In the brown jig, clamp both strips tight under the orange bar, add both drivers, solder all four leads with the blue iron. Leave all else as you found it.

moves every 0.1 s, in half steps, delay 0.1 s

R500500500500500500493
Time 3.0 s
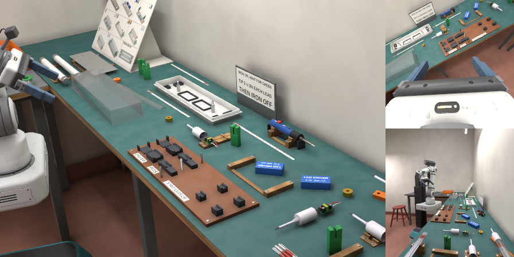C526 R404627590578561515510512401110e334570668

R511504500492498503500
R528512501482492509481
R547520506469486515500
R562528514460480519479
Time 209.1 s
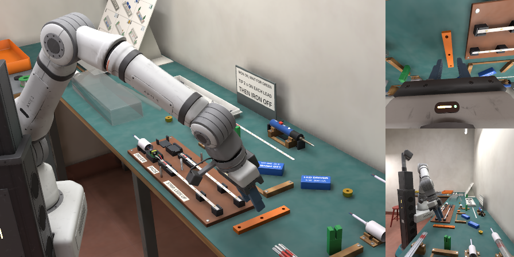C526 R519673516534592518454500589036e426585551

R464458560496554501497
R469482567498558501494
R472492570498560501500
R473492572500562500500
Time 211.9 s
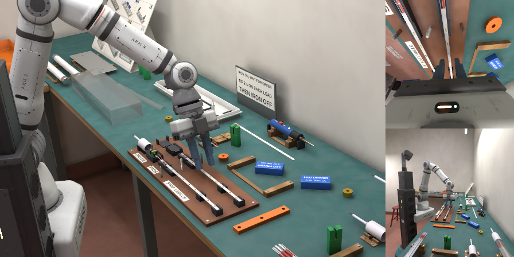C526 R495680566519592466588499548024e408571583

R498514501
hold
R500500500
R500500500500500500476
hold
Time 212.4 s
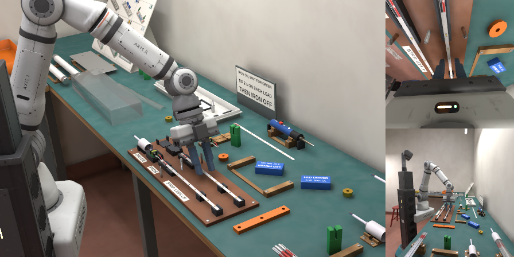C526 R495683566520592466588499548024e410572583

hold
hold
hold
hold
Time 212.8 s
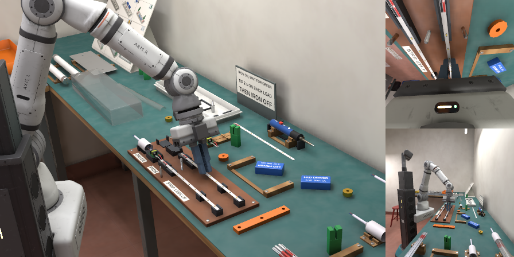C526 R495683566520592466588499548006e410572583

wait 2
R502472499
R501442504
R496418518
R491416539
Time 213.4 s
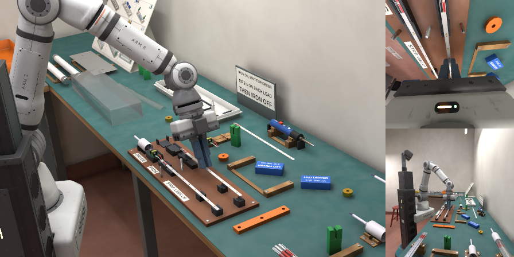C526 R495677566520592466588499548006e407570583

R484442574
R477476602
R475496618
R473500618
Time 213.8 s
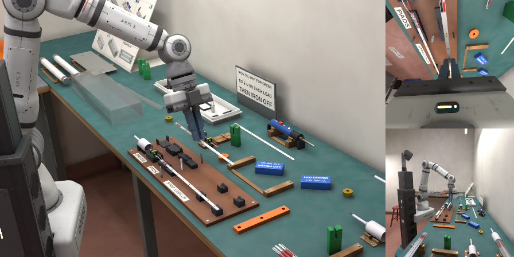C526 R492664580520592466588499548006e398568586

R475502618501498502500
R475502620
R475502620
R473502620
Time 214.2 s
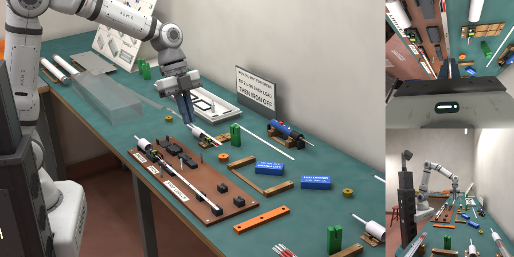C526 R486664605520592466587500549006e398568592

R473502620
R473502620
R475502620500498500500
R476502621
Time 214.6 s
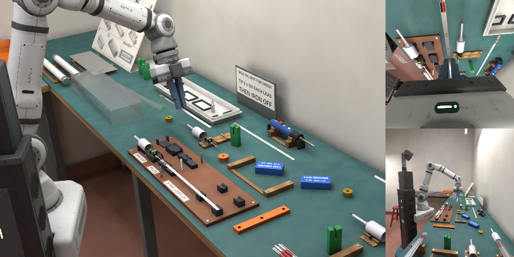C526 R480664631519592466587500549006e400570601

R476502621
R475502620
R475502618
R473502618
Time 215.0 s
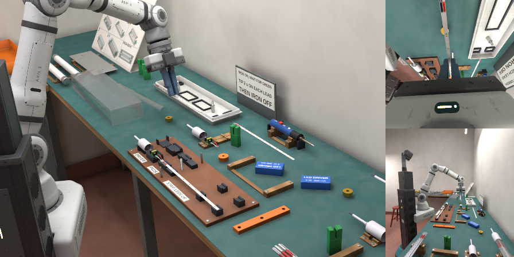C526 R474664656520592466587500550006e404575613

R473500620
R475502618
R476512615503498501500
R478528604
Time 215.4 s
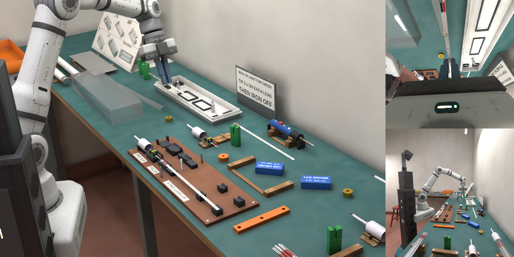C526 R468664682519592466587500549006e406582628

R484552574
R491572539
R497564514
R499544503
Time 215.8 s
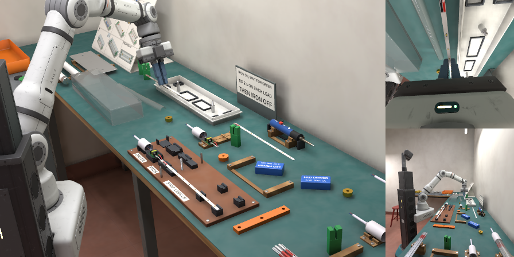C526 R464675698519592467586500550006e409591641

R501522497
hold
hold
R500498500
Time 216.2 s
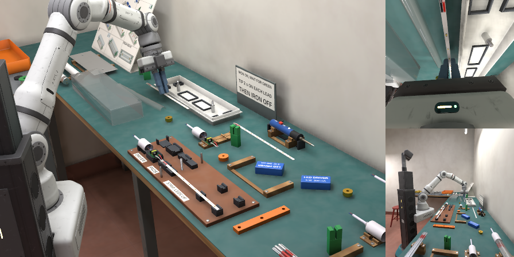C526 R464681699519593467586500550006e409593642

R500502500
R497514499
R497524499
R497526499
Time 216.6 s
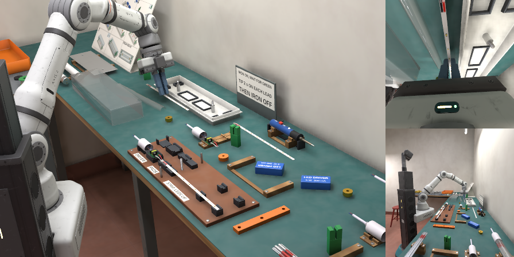C526 R464683698519593467586500550006e409593643

R497524499
R499518498
R500514500
R500508500
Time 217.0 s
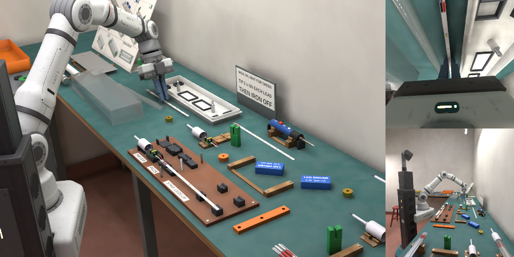C526 R463687698519593467586500550006e410595644

hold
R500500500
hold
R500500500500500500510
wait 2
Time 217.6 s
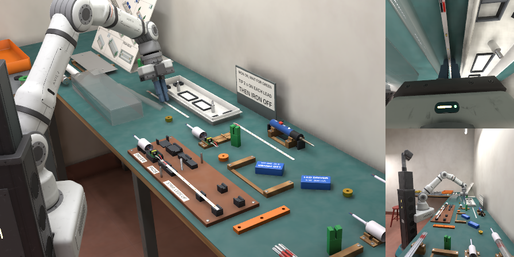C526 R463688698519593467586500550006e410595644

hold
hold
hold
R502480499
R500458500
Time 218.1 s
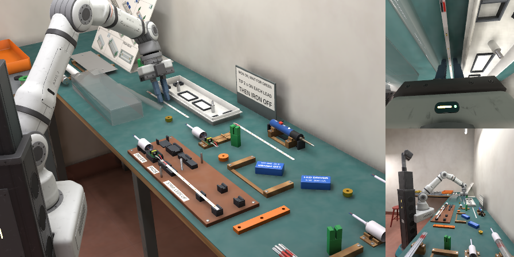C526 R463688698519593467586500550016e410595644

R496436506
R494426513
R506418506508498497500
R522418490519498495503
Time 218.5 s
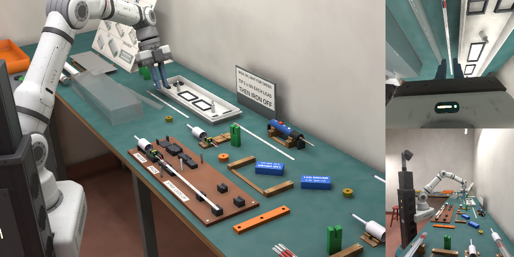C526 R463674700520593468586499551016e408592642

R548446457531496493500
R569482432537496491505
R581498419536496489500
R581500418533496490500
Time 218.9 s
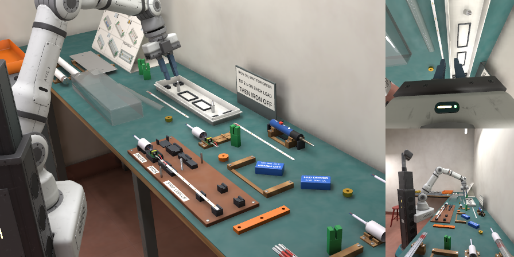C526 R474665690525596491584483551021e406582627

R580500416527496492500
R579500414519498495500
R579498412511500496500
R578500410506500498503
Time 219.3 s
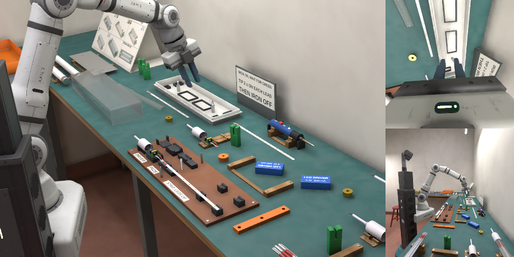C526 R492665672530595508582470548021e408576612

R577500408498502501500
R577502406490502502500
R579502406482504504500
R577500402477504506500
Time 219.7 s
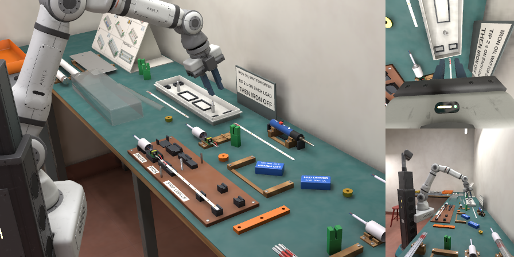C526 R509665652530595505583472548024e414576606

R577500402469506509500
R575500403463506509500
R569500409463506509500
R558500419467506508500
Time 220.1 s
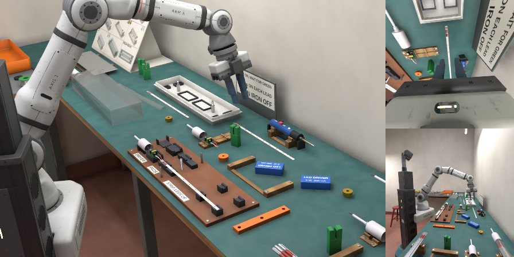C526 R525665632523596483586488550024e427583606

R543498442474504505500
R529498464482502504500
R513498483490502502500
R504500492
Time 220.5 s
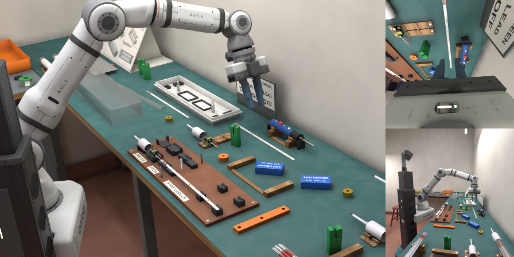C526 R534665620518593467588500548024e437591607

R500500500
hold
hold
hold
R501520497500500500497
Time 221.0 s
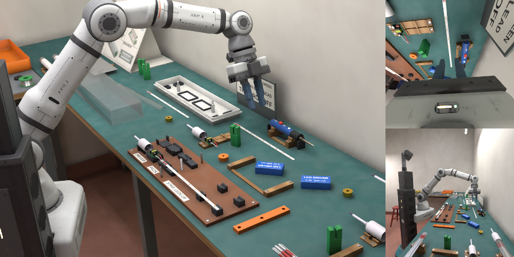C526 R534665620519592466588500548024e438591607

R501544496500500500494
R502566495
R502576495
R501574496
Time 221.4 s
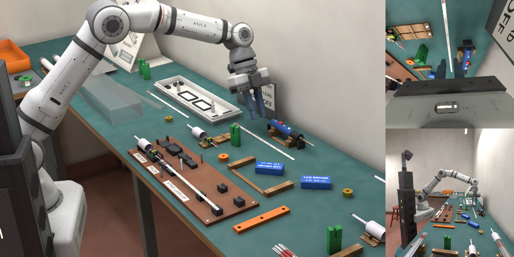C526 R534675619519592466588500548018e440593608

R499562498
R500544500
R500530500
R498514501
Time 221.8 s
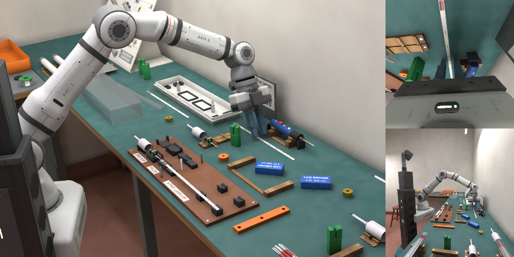C526 R534687619519592466588500548018e443597609

R498504501
hold
R498504501501498502482
hold
hold
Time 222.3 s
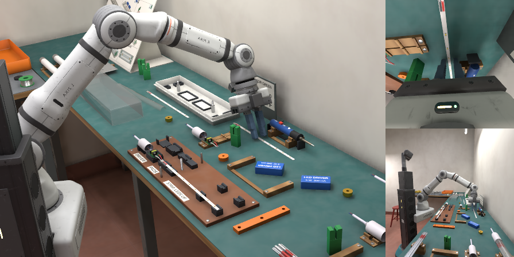C526 R534688619519592466588499548018e443597609

hold
hold
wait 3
R499484498
R499464498
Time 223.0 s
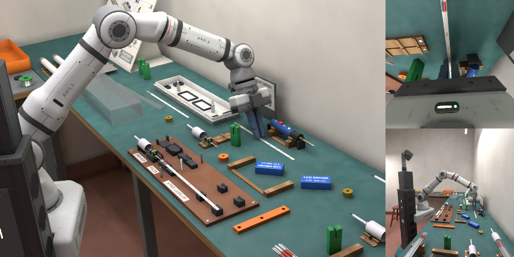C526 R534688619519592466587499549006e443597609

R500442500
R499432498
R495416491
R484408478
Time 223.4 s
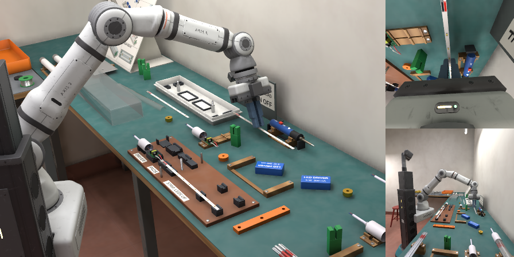C526 R534677619519592466587500549006e441594607

R461432450
R440466424
R431490408499500498500
R427498405
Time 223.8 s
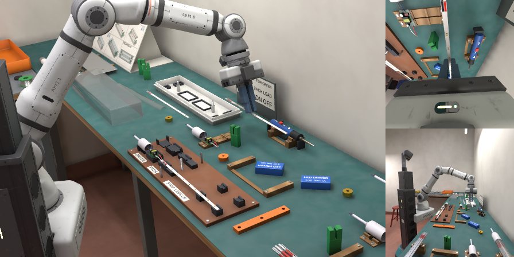C526 R527664609519592466587500549006e431584601

R427500405500500500500
R430498406
R430500406
R428502407502500499500
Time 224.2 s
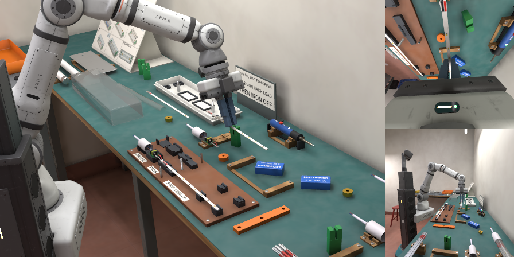C526 R512663589520592467587499549006e416574591

R429512411
R437526421
R459552445
R477568472
